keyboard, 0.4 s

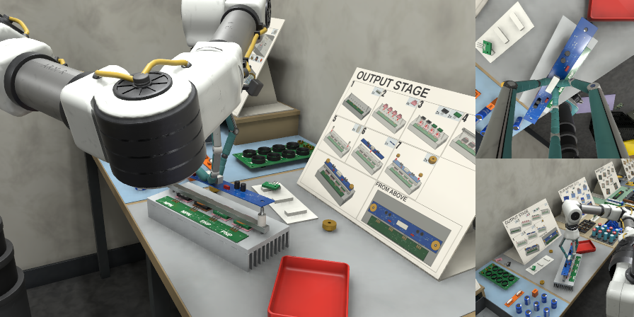R -50 348 801, 0 100 0, -69 0 -72, 10, tips 0 -16 199, 7 6 197, -8 6 197. Base. Camera 1246, 0 36 93, 100 0 0

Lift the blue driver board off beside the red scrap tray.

> d15 r5 s7 x10 index -3 1 0 middle 2 1 -1
